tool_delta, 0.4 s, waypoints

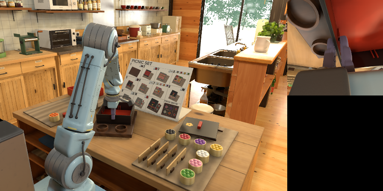R -138 495 1007, 0 100 0, 7 0 100, 9. Base. Camera 563, 1 36 93, 100 -2 0

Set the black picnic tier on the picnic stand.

R500499492500500500511
